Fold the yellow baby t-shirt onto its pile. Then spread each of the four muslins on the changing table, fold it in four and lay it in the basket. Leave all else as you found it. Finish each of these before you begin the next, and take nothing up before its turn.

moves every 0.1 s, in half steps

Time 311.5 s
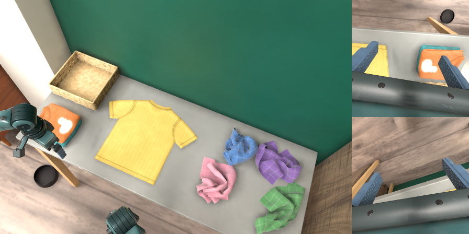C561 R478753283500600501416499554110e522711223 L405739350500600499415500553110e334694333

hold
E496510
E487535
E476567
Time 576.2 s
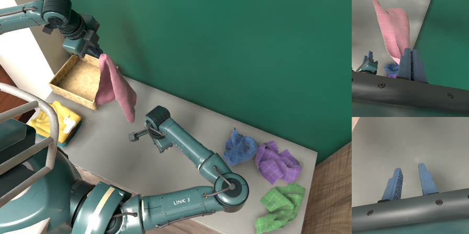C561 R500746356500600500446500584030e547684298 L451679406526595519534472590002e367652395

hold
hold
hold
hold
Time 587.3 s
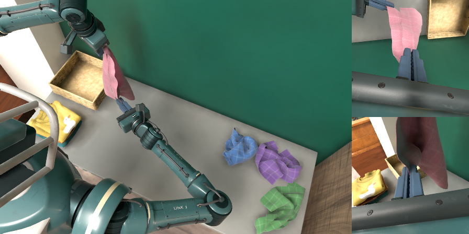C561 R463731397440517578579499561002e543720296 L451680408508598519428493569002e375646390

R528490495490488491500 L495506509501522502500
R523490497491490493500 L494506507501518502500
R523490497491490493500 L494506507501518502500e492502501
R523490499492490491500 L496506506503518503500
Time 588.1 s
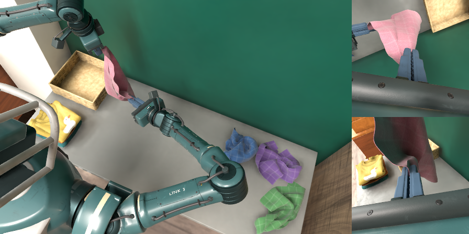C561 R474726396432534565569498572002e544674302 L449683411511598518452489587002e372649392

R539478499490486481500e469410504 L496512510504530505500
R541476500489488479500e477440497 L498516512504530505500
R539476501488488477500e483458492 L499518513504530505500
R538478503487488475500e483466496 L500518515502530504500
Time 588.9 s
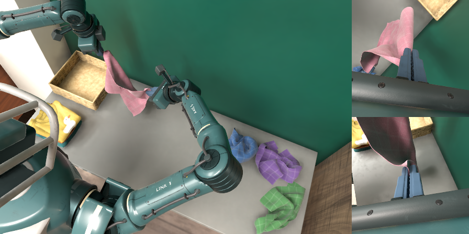C561 R490715397444570544552489585002e534651303 L449691417512598517495483598002e371655396

R533474510486490467500e470470521 L503520516503524503500
R528476510486492467500e471474523 L502520514503524503500
R526476511489496468500e471474523 L502518514503522503500
R524476511489498468500e471476523 L502518514502522504500
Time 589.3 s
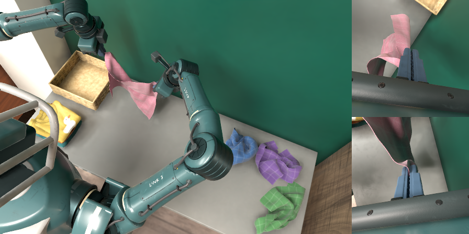C561 R497710399461586534545486588002e528645308 L449695420513598517513481597002e371658398

R523478512489498470500e472482525 L502520514502520504500
R519480514489498470500e472484525 L504518514503518503500
R519480514491498469500e472486527 L504516514503518503500
R519480514491498469500e471488530 L504516516503516503500
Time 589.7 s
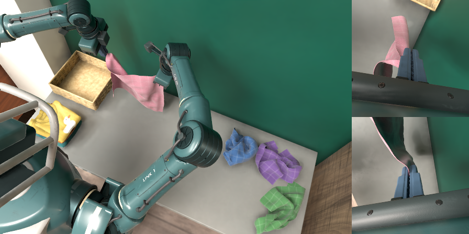C561 R501705402482595526541483590002e522641313 L450699424513598517527480594002e371661399

R518482516491500469500e471492530 L503518516502516504500
R514482518493502468500e469494530 L504516514502516504500
R511484515495502472500e473494524 L503512512503512501500
R505490507 L501506506
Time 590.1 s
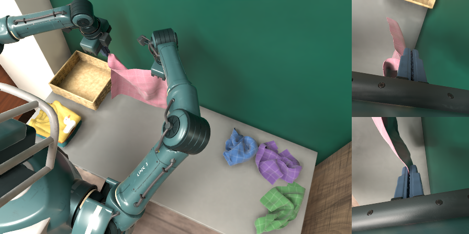C561 R504701405503598521538479590002e516640319 L450702427513598517536479591002e372663400

R503496501498500496500
hold
L502500499
hold
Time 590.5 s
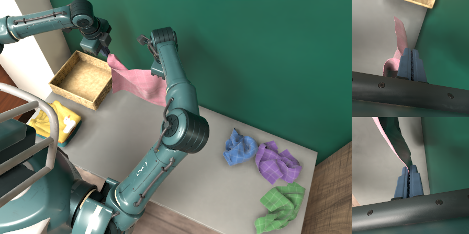C561 R504701405503598521538480590002e515640320 L451703426513598518536479591002e372663400

hold
R500502500
hold
R500502500
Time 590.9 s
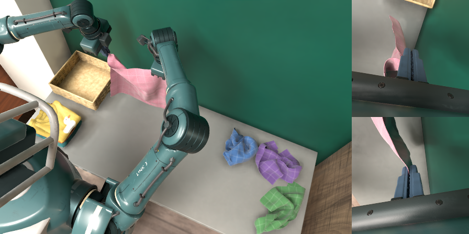C561 R504701405503598521538480590002e515640320 L451703426513598518536479591002e372663400

hold
hold
hold
hold
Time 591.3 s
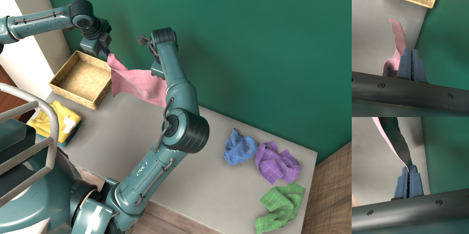C561 R504702405503598521538480590002e515640320 L451703426513598518536479591002e372663400

hold
hold
hold
hold
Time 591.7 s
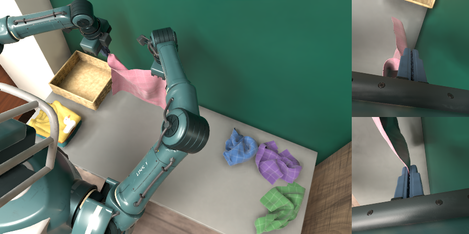C561 R504702405503598521538480590002e515640320 L451703426513598518536479591002e372663400

hold
hold
hold
hold
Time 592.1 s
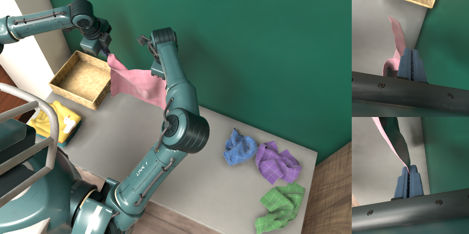C561 R504702405503598521538480590002e515640320 L451703426513598518536479591002e372663400

hold
hold
hold
hold
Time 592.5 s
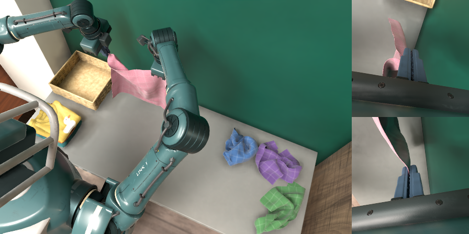C561 R504702405503598521538480590002e515640320 L451703426513598518536479591002e372663400

hold
hold
hold
hold
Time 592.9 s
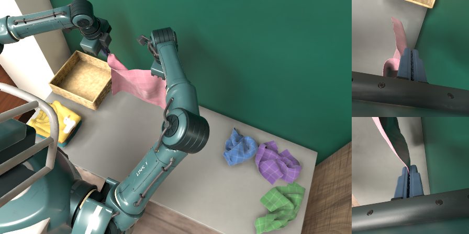C561 R504702405503598521538480590002e515640320 L451703426513598518536479591002e372663400

hold
hold
R514508512e510516509 L506506515
R528516521e520532517 L510512528
R537522526e524538520 L513516536
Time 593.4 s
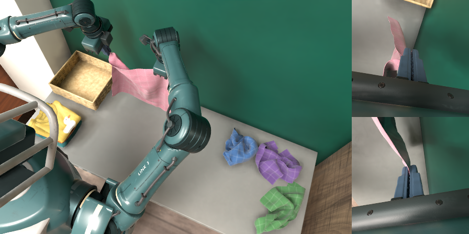C561 R507703407503598521538480590002e517643322 L452704429513598517536479591002e374664400

R537522526e522538521 L513514536
R534520525e519538520 L512514534
R536518524e518540521 L510516535
R537520526e515540520 L511516537
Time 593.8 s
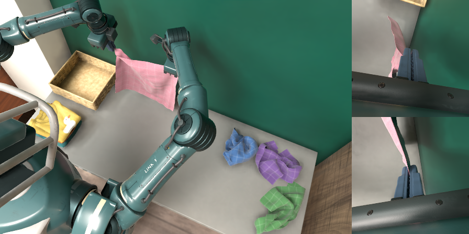C561 R515708412503598521538480590002e522652327 L454707437513598517536479591002e379666400

R534518523e510538519 L511514532
R519512514e505522513 L506508519
R506504504 L502502506
L500498500500500500500
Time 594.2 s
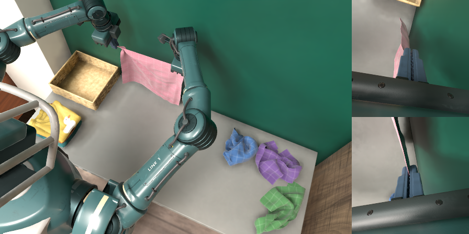C561 R519710416503598521538480590002e523657329 L456709442513598518536479591002e382668400

L500500500
hold
hold
hold
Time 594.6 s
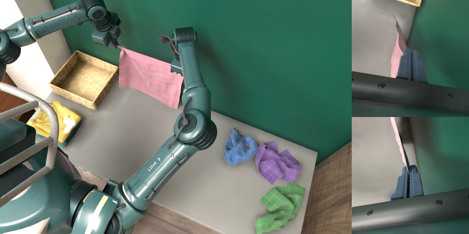C561 R519710416503598521538480590002e523657329 L456709442513598517536479591002e382668400

hold
hold
hold
hold
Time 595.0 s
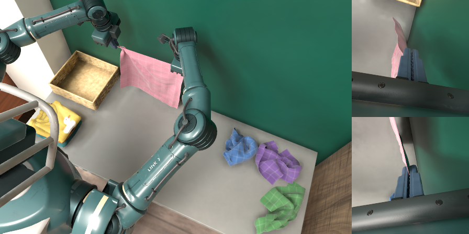C561 R519710415503598521538480590002e523657329 L456709442513598517536479591002e382668400

hold
hold
hold
hold
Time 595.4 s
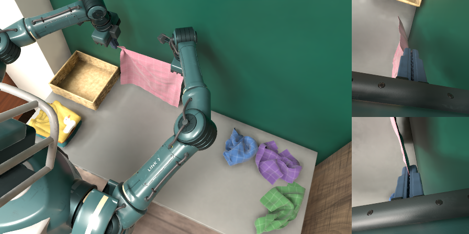C561 R519710415503598521538480590002e523657329 L456709442513598517536479591002e382668400

hold
hold
hold
hold
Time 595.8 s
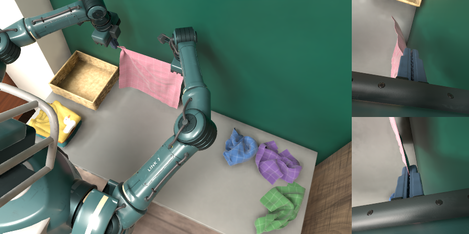C561 R519710415503598521538480590002e523657329 L456709442513598517536479591002e382668400

hold
hold
hold
hold
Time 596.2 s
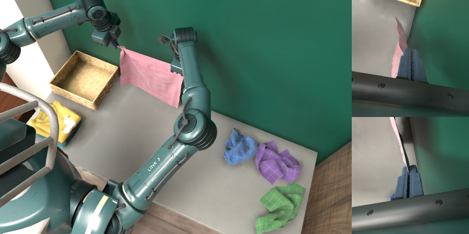C561 R519710415503598521538480590002e523657329 L456709442513598517536479591002e382668400

hold
hold
hold
hold
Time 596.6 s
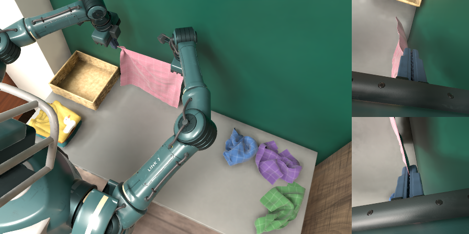C561 R519710415503598521538480590002e523657329 L456709442513598517536479591002e382668400

hold
hold
hold
hold
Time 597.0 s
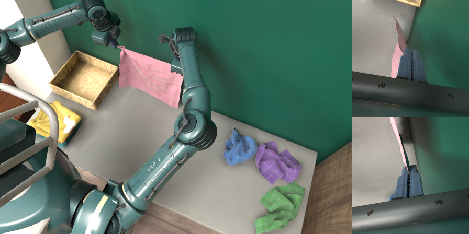C561 R519710415503598521538480590002e523657329 L456709442513598517536479591002e382668400

R503504512509500496500 L506514508507500497500
R506508519517500493500 L510528518515500494500
R507510517517500493500 L508532518517500493500
R505512513515500494500 L505530513517500493500
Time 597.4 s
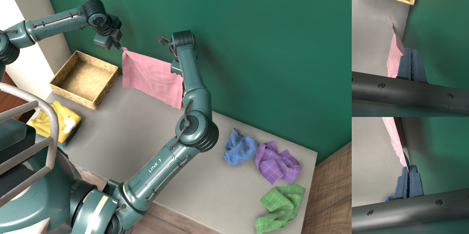C561 R520712418507595529537470588002e524657328 L457714444516595525535471589002e380670401

R501514508511500495500 L505528507511500495500
R500514504507500497500 L502526504506500498500
R499514498502500499500 L499524498
R498516490498500501500 L496520491498500501500
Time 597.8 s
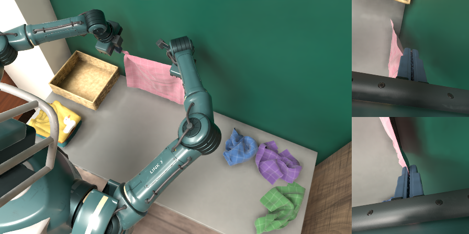C561 R520715419509593535536465586002e526657326 L458720445518593531535465587002e378673402

R494518481496500502500 L493518483496500502500
R490518476494500502500 L490516476494500502500
R488518472494500502500 L488518472494500502500e487496501
R487520471494500502500 L487518471496500502500
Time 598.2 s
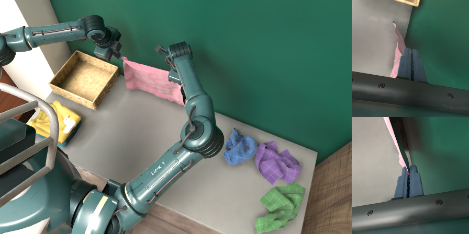C561 R519719415508595531537468587002e527657324 L456724440517595527535468588002e375673403

R487522469e522514480 L487520469498500501500
R486524467 L486524467
R484528463 L485528465
R484528461 L484530461
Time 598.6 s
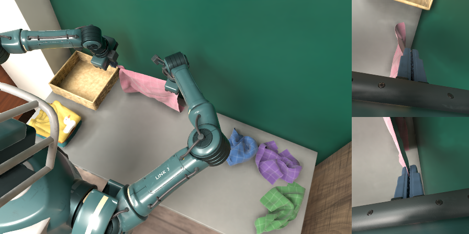C561 R516724407507595530537469588002e532659320 L453729433516595527535469588002e371674403

R483532459e521512474 L483532459
R482534458e524522475 L483532459
R484536457501500502500 L484534461
R484538457 L483538459500500500500
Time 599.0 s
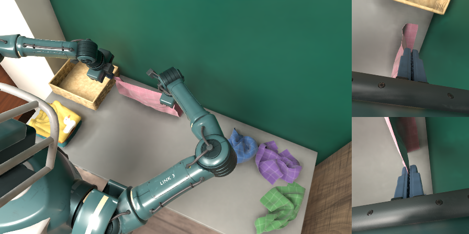C561 R512731398507595531537469588002e536662314 L449736424517595527535469588002e366676404

R482540458502498499500 L483538459502500499500
R480544454e521528478 L482540458
R480546454502500499500e521532478 L481544456
R480548452e517528480 L481546456502500499500e492508501
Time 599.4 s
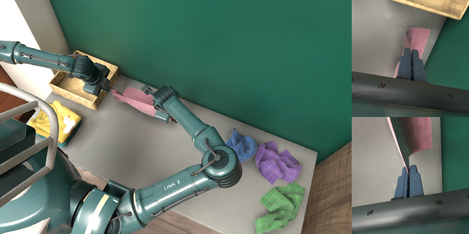C561 R508741389508594532536468587002e540667309 L445745415517595528535468588002e363679404

R477550451502500499500e520536481 L481546456
R480548454502500499500e520540481 L482542458502500499500
R488532472503500501500e509522490 L491528473
R496510491
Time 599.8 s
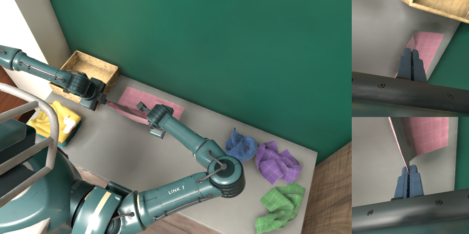C561 R504750380508594533537466587002e543674306 L442753407518594529535466587002e362681405

L499500498
hold
L500500500502500499500
hold
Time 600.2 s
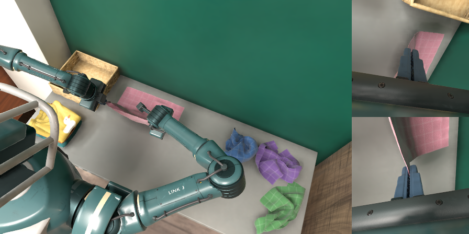C561 R504750380508594533537466587002e544674306 L442753407518594529535466587002e362681405

R501500502
hold
hold
hold
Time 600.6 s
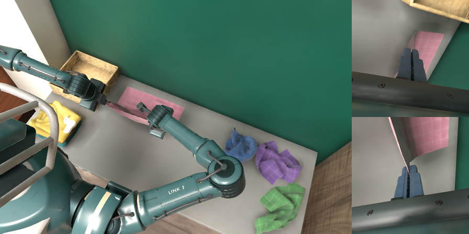C561 R504750380508594533537466587002e543674306 L442753407518594530535466587002e362681405

R491520480504500498500 L491518480504500498500
R482542458507500497500e514532481 L483538459507500497500
R479548450509500496500e517548478 L480544454507500497500
R480544454507500497500 L481542456507500497500
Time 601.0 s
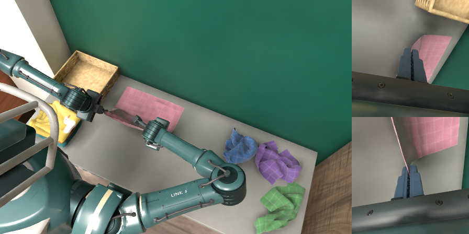C561 R501758372510592538536461585002e546680303 L439761399520592534534461586002e362685405

R482544458506500498500 L482540458507500497500
R483542459506500498500e510546483 L483538459506500498500
R484538461506500498500 L485536461504500498500
R486536462506500498500 L487534464504500498500
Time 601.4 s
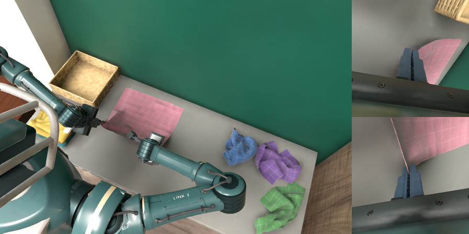C561 R498767363512590542535457583002e547689300 L435769390521590538533457584002e364691406

R485532465504500498500 L487532469504500498500
R486532467504500498500 L487530469504500498500
R487528471e502542484 L487528471504500498500
R488526472502500499500e501538487 L487526475
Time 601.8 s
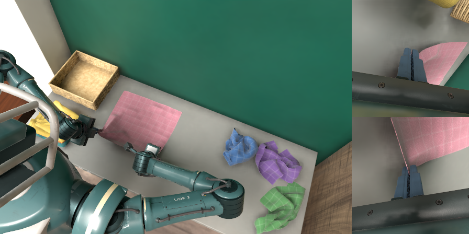C561 R495774356513589544535455582002e548696298 L432775383522589540533454583002e367697406

R489524474 L488524477502500499500
R489522479503500501500 L489522479
R489522479 L490520481
R490518482502500499500 L491516484
